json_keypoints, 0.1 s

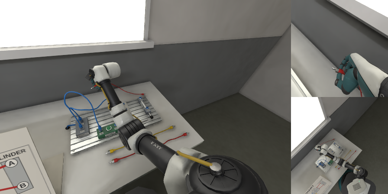R 722 -215 141, 21 16 -96, 97 8 22, 2, tips 17 34 105, 19 59 108, 7 44 64, -10 41 57, -21 40 52. Base. Head -41 36. Camera 113 -61 565, 55 -53 -65, -65 -76 7
{"arm": {"points": [696.5, -235.0, 256.6, 711.0, -216.3, 138.5, 732.2, -214.5, 143.4], "thumb": [17.0, 34.3, 105.1], "index": [18.8, 58.5, 107.7], "middle": [6.6, 43.8, 63.8], "ring": [-9.7, 41.2, 56.8], "little": [-21.4, 40.3, 51.6]}, "base": [0.0, 0.0, 0.000], "head": [-0.715, 0.620]}

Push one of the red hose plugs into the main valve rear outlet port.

{"arm": {"points": [675.5, -256.2, 278.0, 699.7, -251.0, 160.2, 718.5, -247.2, 165.9], "thumb": [19.0, 43.3, 101.1], "index": [19.8, 48.5, 101.8], "middle": [6.6, 44.5, 62.5], "ring": [-10.7, 42.2, 55.8], "little": [-21.2, 41.1, 51.1]}, "base": [-0.1, 0.0, 0.000]}
